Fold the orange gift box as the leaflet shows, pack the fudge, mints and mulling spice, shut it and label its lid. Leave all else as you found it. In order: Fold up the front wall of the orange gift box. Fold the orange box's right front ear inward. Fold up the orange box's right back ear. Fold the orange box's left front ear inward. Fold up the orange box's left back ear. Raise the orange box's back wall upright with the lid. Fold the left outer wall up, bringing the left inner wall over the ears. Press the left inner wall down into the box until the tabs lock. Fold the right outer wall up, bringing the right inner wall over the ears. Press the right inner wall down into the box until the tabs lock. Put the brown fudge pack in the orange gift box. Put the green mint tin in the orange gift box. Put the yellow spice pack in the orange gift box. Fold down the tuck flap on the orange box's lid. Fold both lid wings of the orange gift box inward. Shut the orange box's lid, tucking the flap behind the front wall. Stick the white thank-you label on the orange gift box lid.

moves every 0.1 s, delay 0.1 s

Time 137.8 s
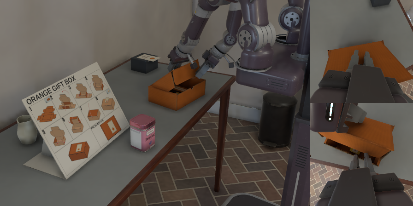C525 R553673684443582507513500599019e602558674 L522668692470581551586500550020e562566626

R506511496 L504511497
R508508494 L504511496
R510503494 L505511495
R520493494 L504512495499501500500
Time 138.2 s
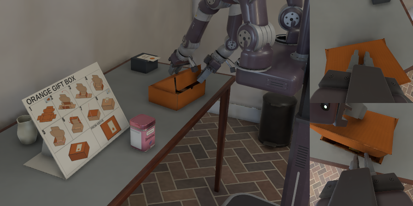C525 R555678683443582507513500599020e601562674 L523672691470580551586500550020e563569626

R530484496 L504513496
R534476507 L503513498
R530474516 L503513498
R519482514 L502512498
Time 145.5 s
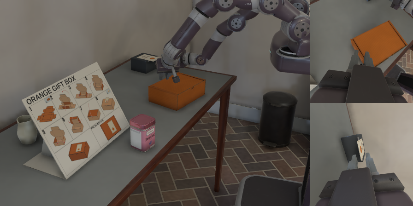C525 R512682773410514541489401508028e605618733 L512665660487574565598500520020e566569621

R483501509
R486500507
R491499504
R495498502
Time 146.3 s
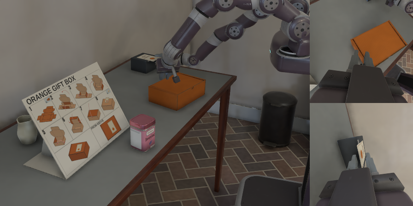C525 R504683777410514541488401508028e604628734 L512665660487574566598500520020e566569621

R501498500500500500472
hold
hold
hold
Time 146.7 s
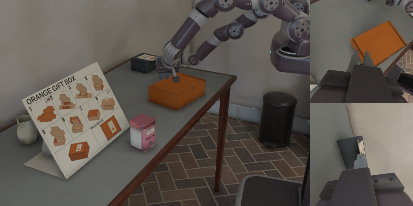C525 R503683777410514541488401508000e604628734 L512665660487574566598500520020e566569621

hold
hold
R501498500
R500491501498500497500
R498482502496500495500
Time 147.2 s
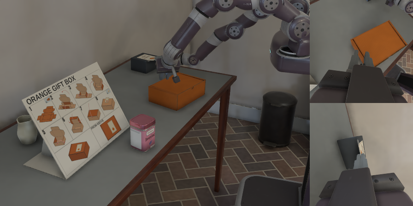C525 R503682777410515541488401508000e603625734 L512665660487574566598500520020e566569621

R495474503496500495500
R495473504497500495500
R494472505498500497500
R495474502
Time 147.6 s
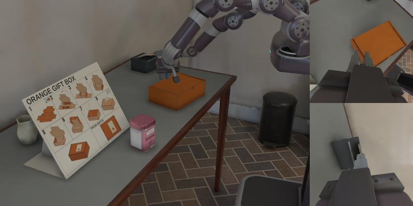C525 R501673779411523540480403513000e601612736 L512665660487574566598500520020e566569621

R504483486
R513494468500501501500
R519498456501501501500
R521499452501501501500
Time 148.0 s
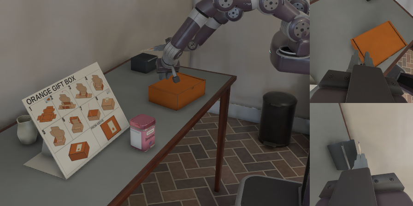C525 R503667773412524540481403514000e600604733 L512665660487574565598500520020e566569621

R521500451501501501500
R521501451501501501500
R521500451
R521500451
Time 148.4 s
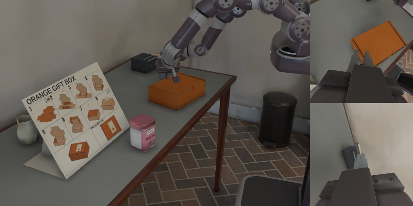C525 R511667752412522542482403513000e601597721 L512665660487574566598500520020e566569621

R521500450
R521499450
R521499450
R521500451499499500500e511498467
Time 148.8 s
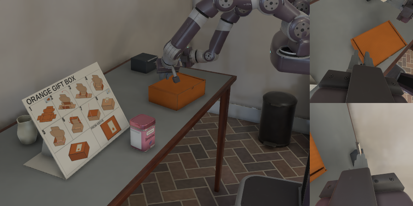C525 R520667731412522542482402513000e603593707 L512665660487574566598500520020e566569621

R522500451
R522500450
R522502450
R521502451500500500500
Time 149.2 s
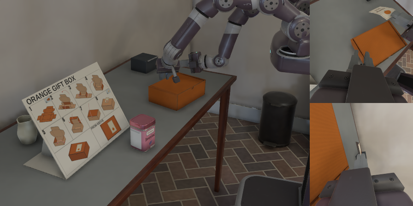C525 R528667710412522541481403513000e608592693 L512665660487574566598500520020e566569621

R521504453502502502500
R520505458503504504500
R517505467504505505500
R512503477503504505500
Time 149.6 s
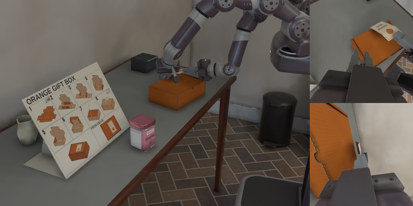C525 R537669688413518545485402511000e613597675 L512665660487574566598500520020e566569621

R507502488
hold
hold
hold
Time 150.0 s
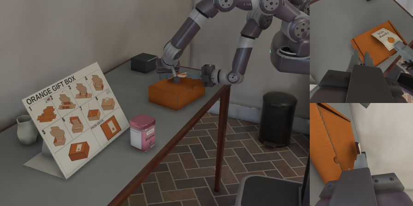C525 R540670684413514548489401509000e615600672 L512665660487574566598500520020e566569621

hold
hold
R501499501
R500499502
hold
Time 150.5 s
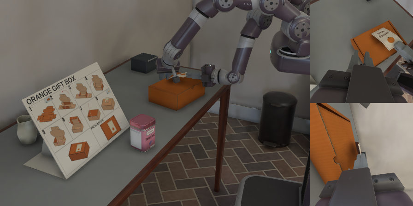C525 R539670684413514548489401509000e614600672 L512665660487574566598500520020e566570621

hold
hold
R502507501 L505500511500501500500
R502515502 L509502523500503500500
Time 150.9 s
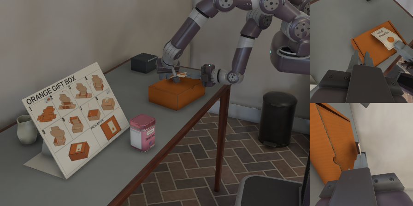C525 R539671684413514548489401509000e614600672 L512665660487574566598500520020e566570621

R501517502 L514504535500505500500
R501515502 L517505543500505500500
R502509502 L518506547500506500500
L519506547500506501500
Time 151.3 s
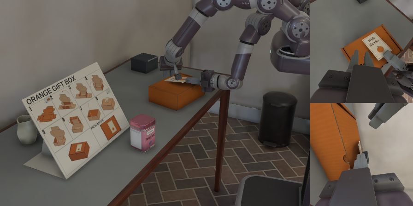C525 R539678685413514548489401509000e614606672 L517667676492574566599500513020e567570629

R501499500 L518505545500506501500
L517505542501505500500
L513504533501504500500
L510502523500503500500
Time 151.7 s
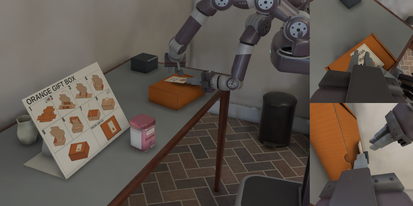C525 R540678685413514548489401509000e614607672 L524670694497574567600500505020e568573641

L506500512
hold
hold
hold
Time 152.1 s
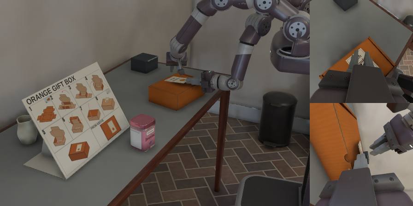C525 R540678685413514548489401509000e614607672 L526671699498574567600500503020e569574644

R503499499 L502508500
R506499498 L504516501
R507499498 L505519501
R507498498 L505518500
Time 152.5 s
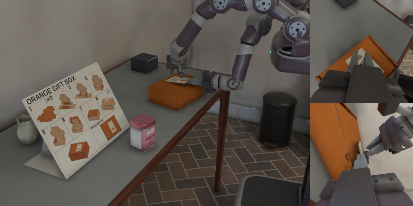C525 R541678684413514548489401509000e614607672 L527675699498574567600500503020e569576645

L503513500
L502508500
L501503500
hold
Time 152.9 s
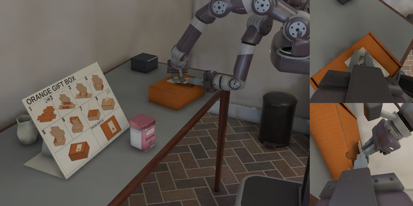C525 R542678684413514548489401509000e615606671 L528680699498574567600500503020e568581645

hold
R501500500501500500512
hold
R501499501500500500500
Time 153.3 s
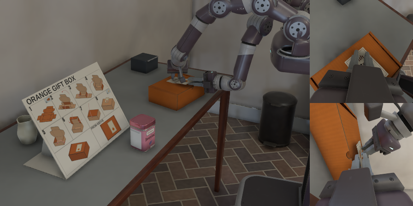C525 R542678684413513548489401508012e615607671 L528680699498574567600500503020e568581645

hold
hold
hold
hold
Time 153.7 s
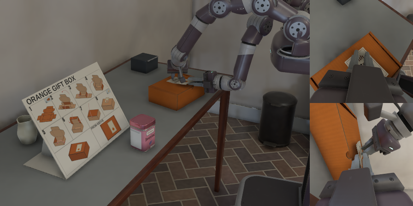C525 R542678684413514548489401508012e615607671 L528680699498574567600500503020e568581645

Re497499498
Re494498496
R505499496
R514498489
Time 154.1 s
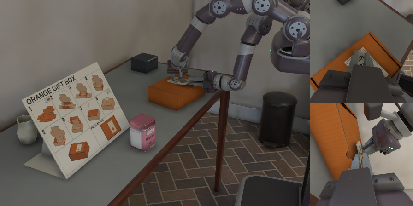C525 R543678683413514548489401508012e614606670 L528680699498574567600500503020e568581645

R523497483499500499500
R527496480497500497500
R523501482496500495500
R515513488495501494500
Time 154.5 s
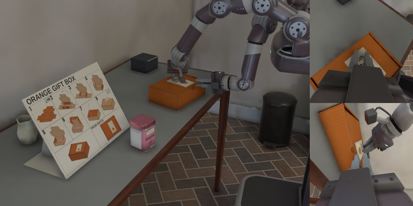C525 R551677676413518547486402511012e618603665 L528680699498574567600500503020e568581645

R507523495494501493500
R498527502494500494500
R493523506496499495500
R491513508
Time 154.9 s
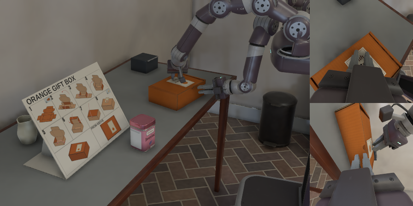C525 R553687675416529546478404518012e620605663 L528680699498574567600500503020e568581645

R493504507 L503503499
L507503496
L512503492
L517504488
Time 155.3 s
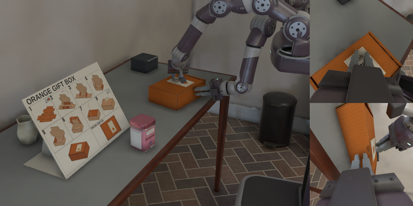C525 R550689677416530545476405519012e617607665 L529680698497574567600501503019e568581645

L519504487
L520504486
L520504486
L520504487
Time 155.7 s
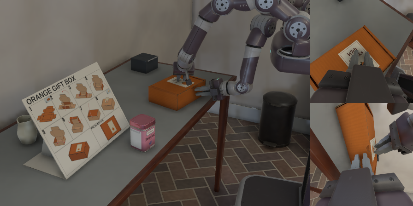C525 R551689677416530545476405519012e618607665 L535680693497573568600501504020e570578642

L519504488
L517504489
L515504491
L511504494
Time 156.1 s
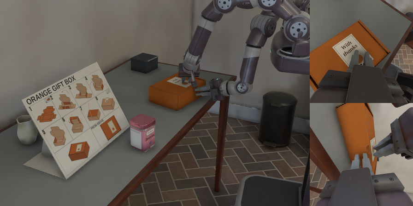C525 R551689677416530545476405519012e618607665 L540680688496573568600501504019e571575640

R502498499 L508500496
R507496495 L506493497
R511489496499500499500 L504482498
R512478502497500497500 L501472499
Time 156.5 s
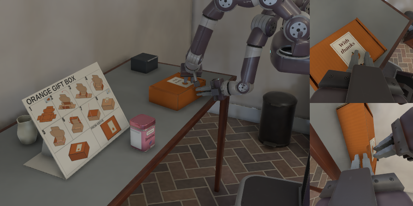C525 R552688676416531545475405519012e618606664 L542679687497574567600500503020e572573639

R512469509496500496500 L497469494
R512462513496501495500 L489470483500498500500
R511463513496501494500 L483473474500496500500
R509470511496501495500 L480476470500495500500
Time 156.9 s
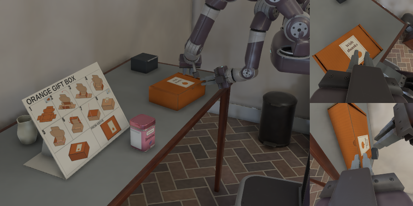C525 R557673679419540542468409525012e620584667 L538665680495574567600501507020e574561633

R506480508498501497500 L483481474500496500500
R503490504 L488486481500497500500
L492491488500498500500
hold
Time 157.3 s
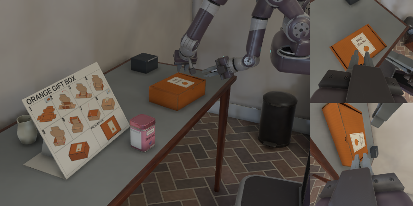C525 R559668681420543542466410527012e621577670 L532659672492574567599500511020e574558628

L500498500
hold
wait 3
L501499502
hold
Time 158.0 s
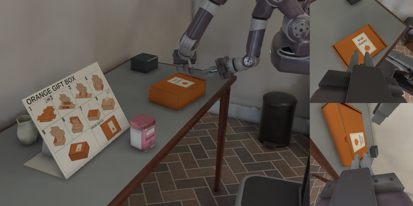C525 R559668681420543542466410527012e621577669 L531659671492574567599500511020e574557627

hold
hold
R508493509500500500538 L501494494500500500530
R515486518 L501488488
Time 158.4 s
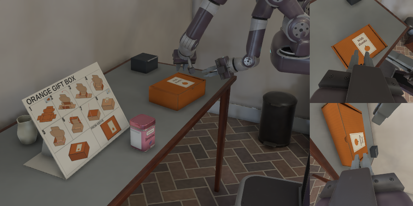C525 R559668682420543542466410527014e621577669 L531658671492574567599500511020e574557627

R521479526 L501482482
R524477530 L501479479
R521480527 L501482482
R516485520 L500487487
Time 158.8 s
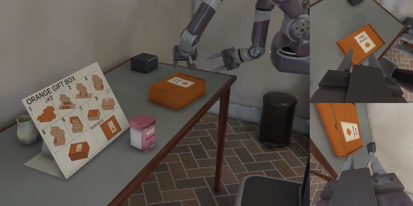C525 R569659693420543542465410527050e626566677 L531650662492574567599500512050e577551622

R508492511 L500493494
R503497504 L501497499
hold
hold
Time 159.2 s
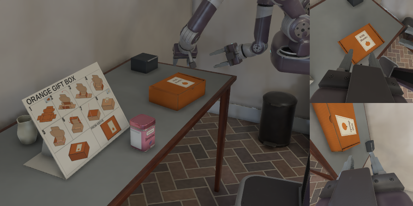C525 R570657696420543542466410527050e627564678 L531649660492574567599500511050e578550621

hold
hold
hold
hold
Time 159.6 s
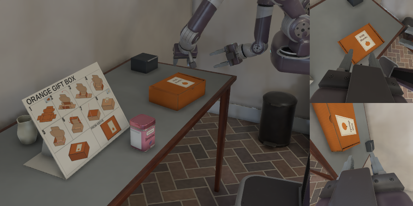C525 R571657696420543542466410527050e627564678 L531649660492574567599500511050e578550621

hold
hold
hold
hold
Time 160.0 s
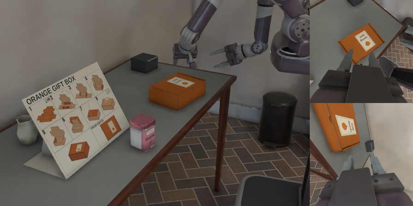C525 R571657696420543542466410527050e627564678 L531649660492574567599500511050e578550621

done
